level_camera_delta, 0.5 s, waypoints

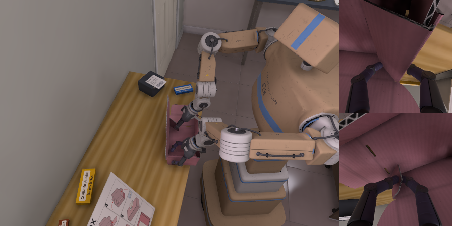R 47 1023 778, -45 89 7, -43 -15 -89, 0, tips 0 1 140, 0 12 147. L 25 1020 584, -57 82 4, 7 10 -99, 43, tips 0 22 146, 0 -38 147. Base. Camera 1067, 0 77 64, 100 -1 0

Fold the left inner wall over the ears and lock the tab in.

R502506499500500498500t500520486i500454465 L496502503494510504477t500466481i500550479 B500500500
